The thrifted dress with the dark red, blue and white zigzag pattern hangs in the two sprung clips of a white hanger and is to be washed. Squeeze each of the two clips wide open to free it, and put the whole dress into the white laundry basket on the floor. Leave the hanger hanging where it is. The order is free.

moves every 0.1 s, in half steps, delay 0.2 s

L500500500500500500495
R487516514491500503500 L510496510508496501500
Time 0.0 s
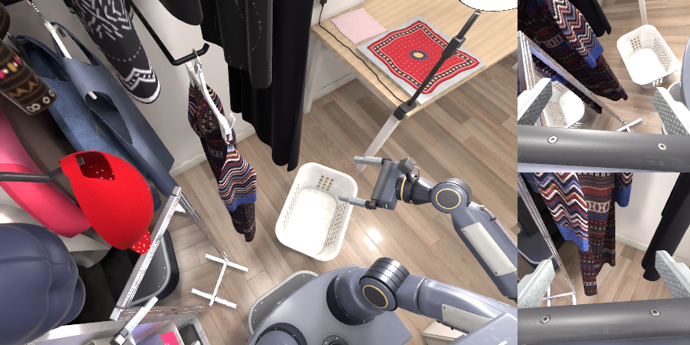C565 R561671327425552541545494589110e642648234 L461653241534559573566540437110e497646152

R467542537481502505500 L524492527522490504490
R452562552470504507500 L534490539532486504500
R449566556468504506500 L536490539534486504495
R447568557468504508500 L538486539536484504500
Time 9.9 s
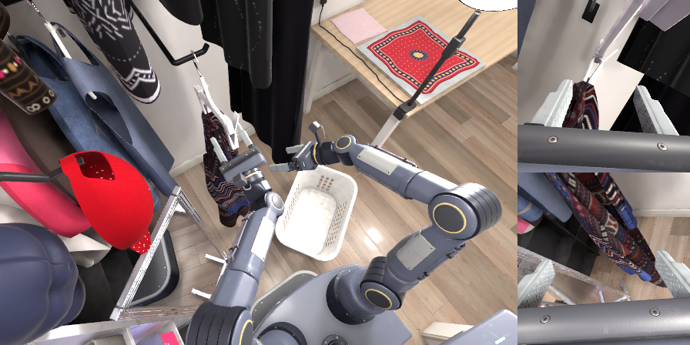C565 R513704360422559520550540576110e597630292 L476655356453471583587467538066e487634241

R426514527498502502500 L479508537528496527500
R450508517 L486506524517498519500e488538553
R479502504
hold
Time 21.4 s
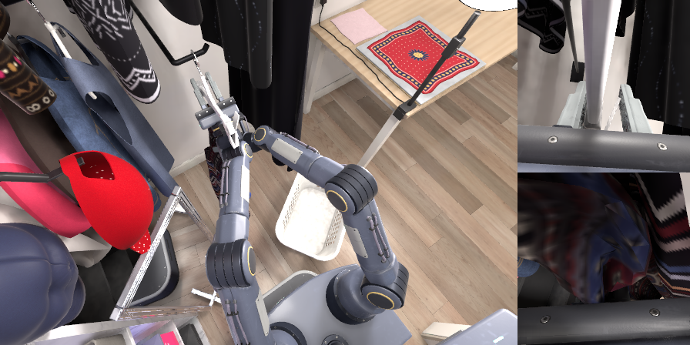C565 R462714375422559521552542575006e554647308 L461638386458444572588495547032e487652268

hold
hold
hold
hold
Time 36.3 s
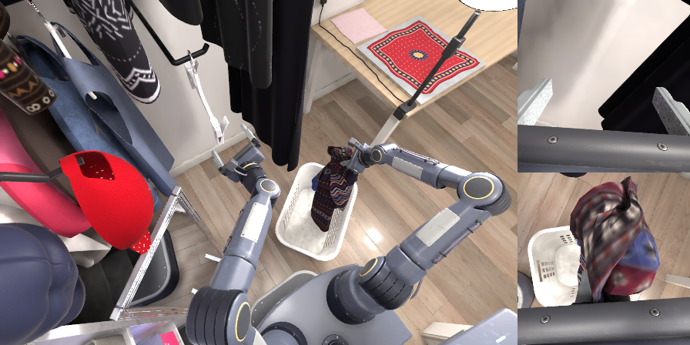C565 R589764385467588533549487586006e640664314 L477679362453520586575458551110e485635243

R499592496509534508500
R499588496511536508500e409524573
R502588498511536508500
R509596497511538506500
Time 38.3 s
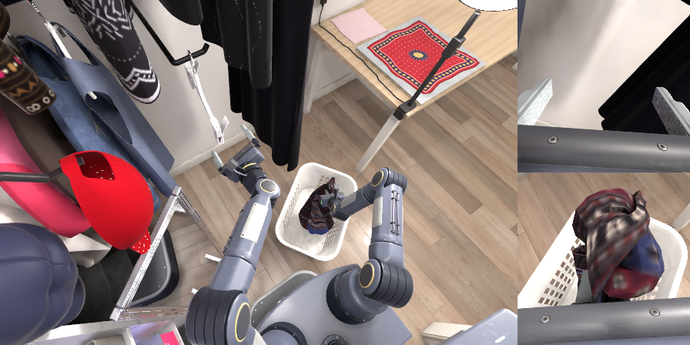C565 R589836384499571571599491511006e613720343 L477679362453520586575458551110e485635243

R500514498e498516500 L499514496e502518502
R498524498e498526500 L500526498e502530502
R498532498e500534500 L498532498e500538502
R500542498e500544500 L501544496e501544504
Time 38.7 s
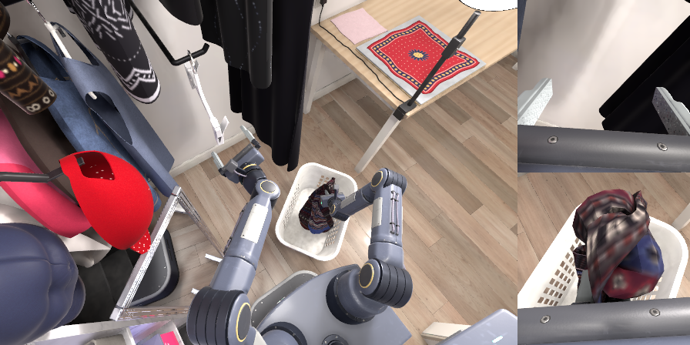C565 R590839384499571570599491511006e613723343 L477681362453520586575458551110e485638243

R500548498e498552500 L499550496e499546506
R500552498e498554500 L501552496e501548508
R500544500e500546500 L498546498e499546504
R500538500e500542500 L500540498e500544502
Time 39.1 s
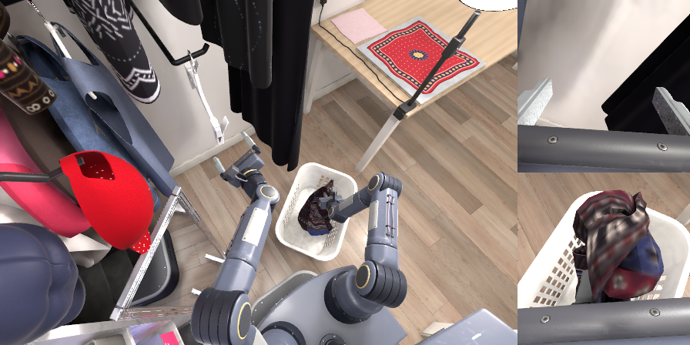C565 R589848383499571570599491511006e613733343 L477691362453520586575457551110e485647244

R500538500e500542500 L499540496e500544502
R500542498e500546500 L499542496e500544502
R500540498e500542500 L498540498e500542502
R500538498e498540500 L498540498e502544502
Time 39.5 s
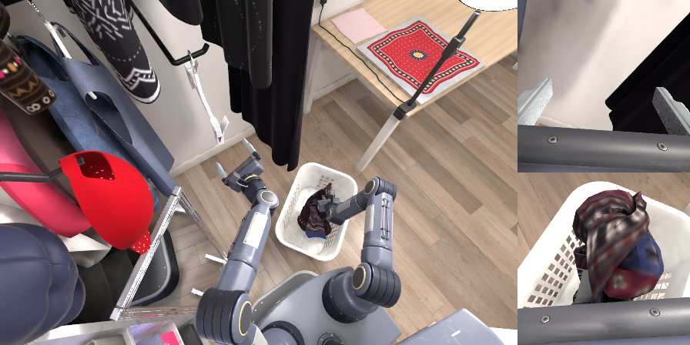C565 R589858384499571570599491511006e613742343 L477700362453520586575458551110e485656244

R500540498e498542500 L500542498e502544502
R500538498e500542500 L501540496e500544502
R498542500e500546500 L501542496e500546502
R498540500e500542500 L499540496e500546500
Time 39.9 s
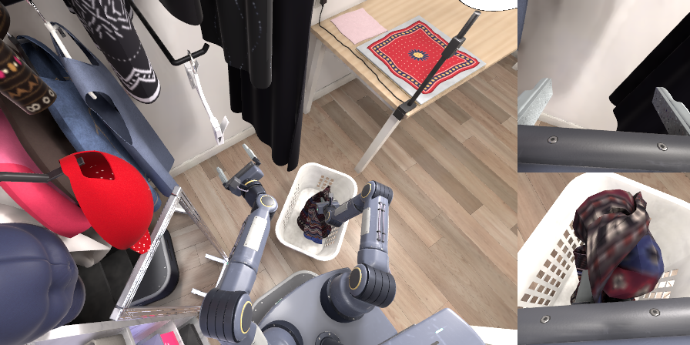C565 R590866383499571570599491511006e613751343 L477709362453520586575457551110e485665244

R500542498e498544500 L498542498e500546502
R500542498e498544500 L498542498e499544504
R500540500e500542500 L500540498e500544502
R500540500e500542500 L501542496e502546500
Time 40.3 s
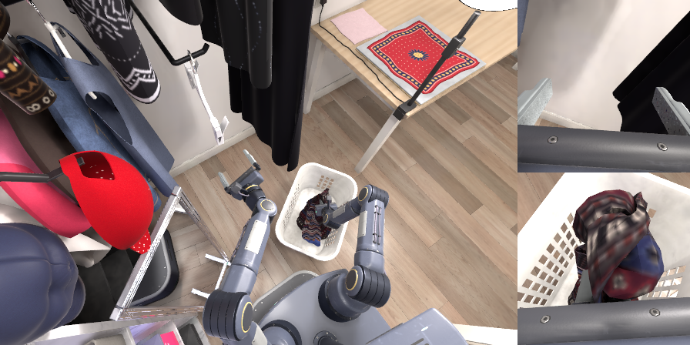C565 R590875383499571570599491511006e613760343 L477718362453520586575457551110e485674244

R500540498e500544500 L501542496e502546500
R500542498e498546500 L498544498e500546502
R500542498e498544500 L498542498e500546502
R500544500e498546500 L498544498e500546502
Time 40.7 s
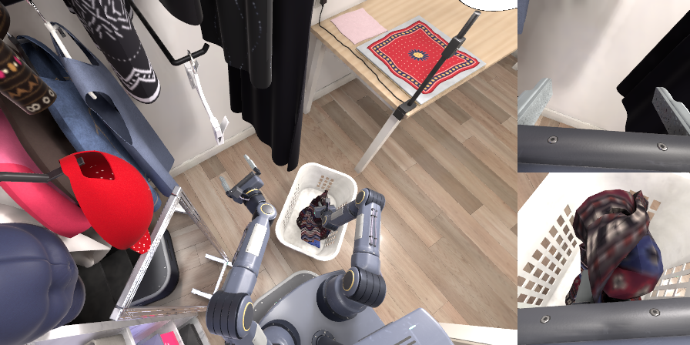C565 R589884383499571571599491511006e613769343 L477727362453520586575457551110e485683244

R498542500e500544500 L501542496e500544502
R498540500e500542500 L500540498e500544502
R500534498e500536502 L498536498e500544500
R500524498e500528502 L498526498e501540496
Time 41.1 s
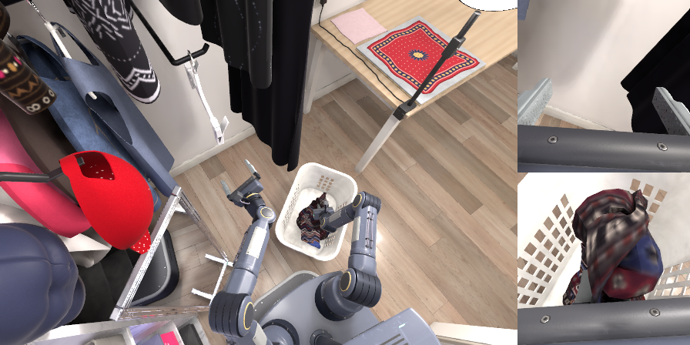C565 R589893384499571571599491511006e613778343 L477736362453520586575458551110e485692244

R500514498e500518502 L499514496e500526498
R500506500e500508500 L501504496
Re498506500
hold
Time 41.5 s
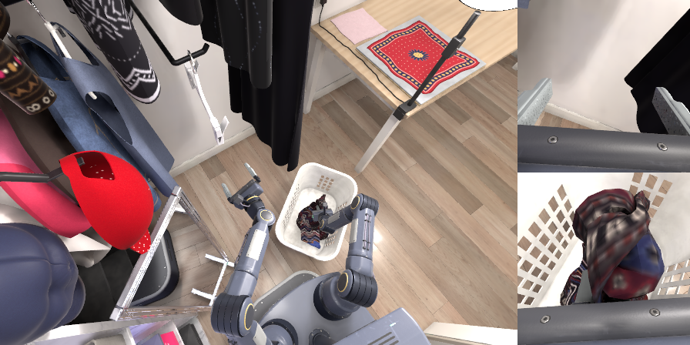C565 R589898383499571571599491511006e613782344 L477741362453520586575457551110e485697243

hold
hold
hold
hold
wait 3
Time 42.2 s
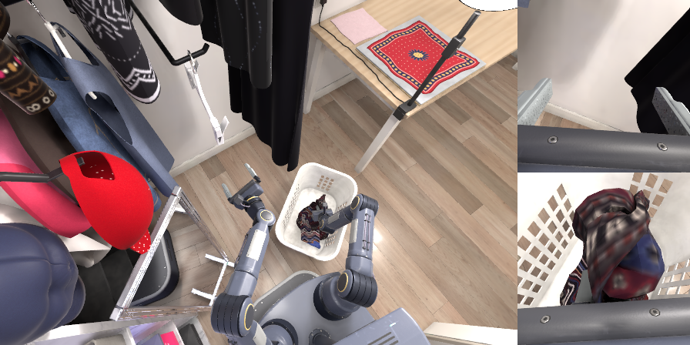C565 R590899384499571571599491511006e613782344 L477741362453520586575458551110e485697243

hold
R500498498500500500540
R500498498500500500540
R500498498500500500540
R500498500500500500540
R500498500500500500540
R500496500502500500540
R498498500502500500530
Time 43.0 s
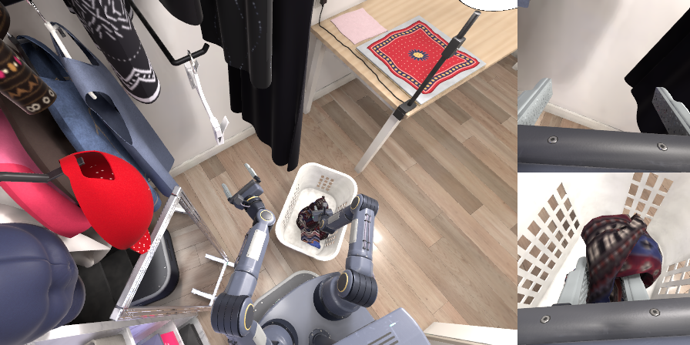C565 R590899384499571570599491511045e613782343 L477741362453520586575458551110e485697243

R498498498
hold
hold
R500494498500500500535
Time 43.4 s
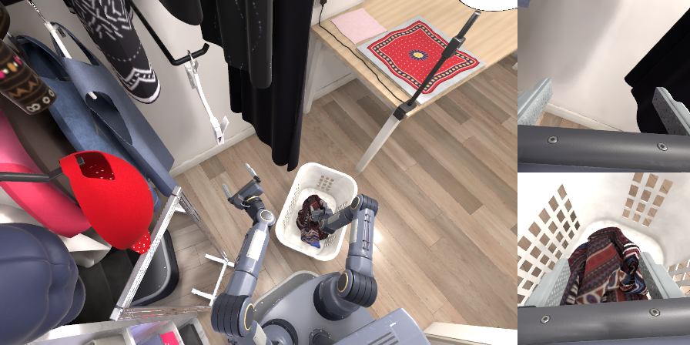C565 R589899383499571571599491511075e613782343 L477741362453520586575458551110e485697243

R501464494
R500428488
R499404482e506410501 Le500502502
R500404478e502406498
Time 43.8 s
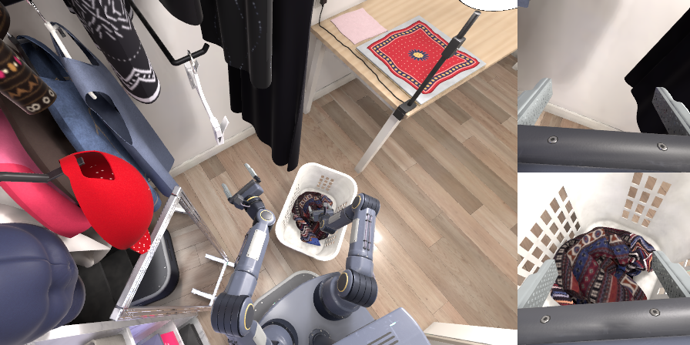C565 R590892382498571571599491511110e615776344 L477741362453520586575458551110e485697243

R499406471
R502410466
R499412459
R499416461
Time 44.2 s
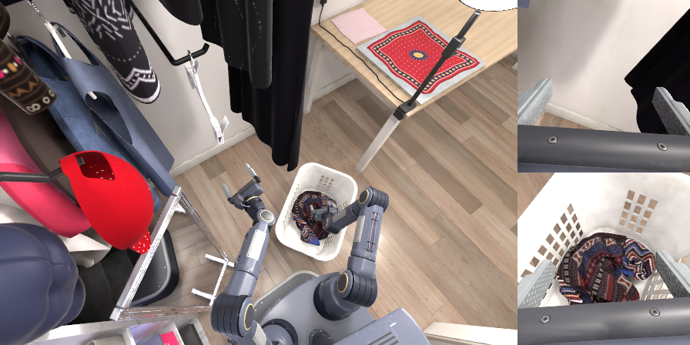C565 R590872376499571571599491511110e616757342 L477741362453520586575458551110e485697243

R499442471
hold
hold
hold
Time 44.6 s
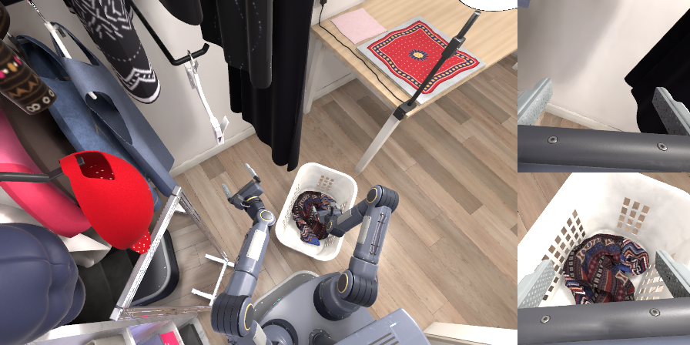C565 R590861371498571571599491511110e617747339 L477741362453520586575458551110e485697243

hold
hold
R500496500
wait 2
R498498500
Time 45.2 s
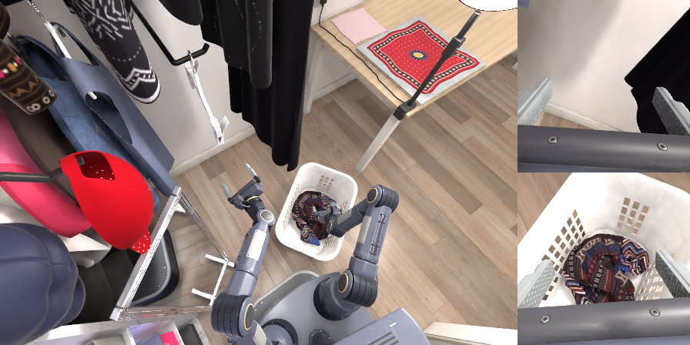C565 R590861371499571571599491511110e617747339 L477741362453520586575458551110e485697243

hold
hold
hold
hold
hold
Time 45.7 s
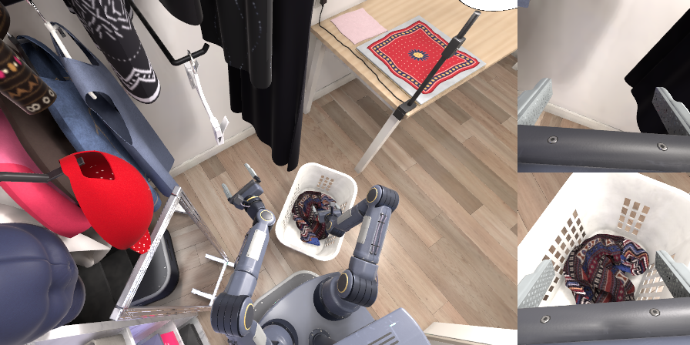C565 R589861371499571571599491511110e617747339 L477741362453520586575458551110e485697243

hold
hold
hold
hold
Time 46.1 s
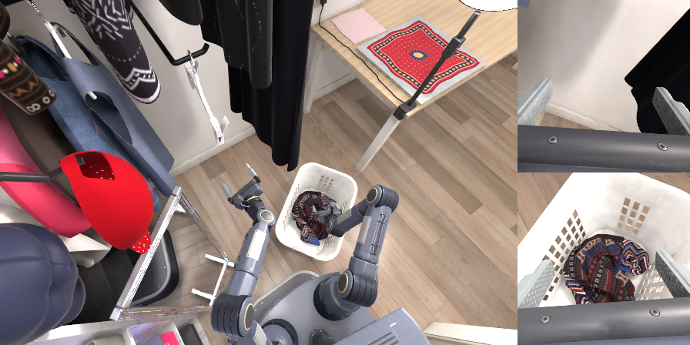C565 R589861371499571571599491511110e617747339 L477741362453520586575458551110e485697243

hold
hold
hold
hold
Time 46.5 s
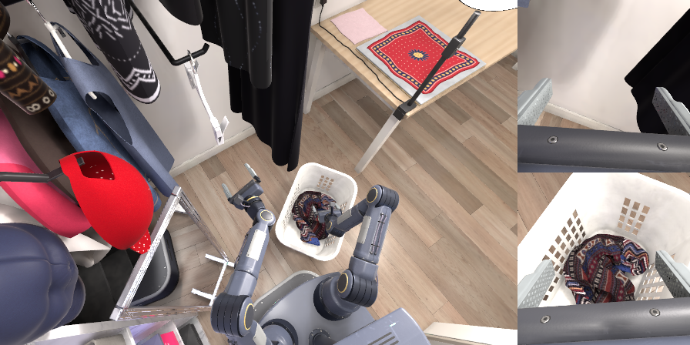C565 R589861371499571571599491511110e617747339 L477741362453520586575458551110e485697243

done
